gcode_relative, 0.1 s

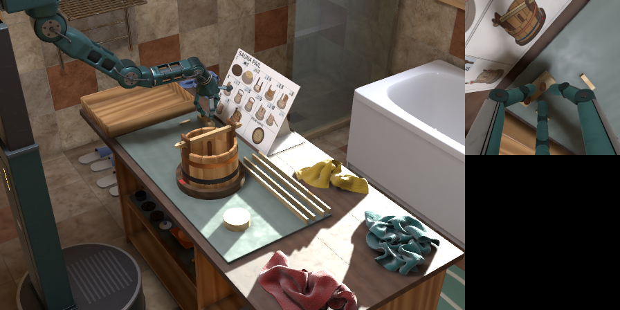R 649 -60 916, 0 0 -100, -97 -24 0, 27, tips 0 -22 153, 19 11 152, -19 11 152. Base. Camera -473 -1922 2184, 46 69 -56, 83 -56 -1

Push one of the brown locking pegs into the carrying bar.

G91 G1 X0.2 Y0.3 Z-7.0 A0.0 B0.0 C0.0 S27.7
